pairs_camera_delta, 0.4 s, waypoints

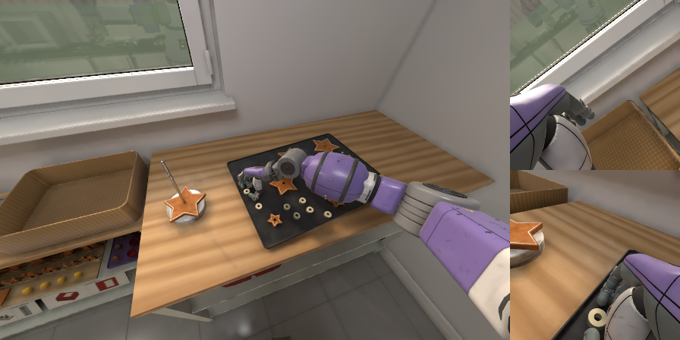R -32 84 614, -31 82 48, -64 -56 53, 18, tips 17 24 107, 17 70 108, 7 44 74, -10 40 66. L -491 -63 283, 1 68 73, 29 70 -65, 96, tips 15 12 123, 21 -106 124, 4 -106 125, -13 -107 122. Base. Camera 508, 0 -68 -73

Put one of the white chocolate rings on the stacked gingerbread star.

R: position x=+1 y=+3 z=+4 rotation rx=+0.1 ry=+0.0 rz=+0.1 grip=-9 thumb thumb_x=+0 thumb_y=+5 thumb_z=+0 index index_x=+1 index_y=-8 index_z=+0 middle middle_x=+0 middle_y=+0 middle_z=-1 ring ring_x=+0 ring_y=+0 ring_z=+0 | L: position x=+0 y=+0 z=+0 | base forward=+0 left=+0 turn_left=+0.0
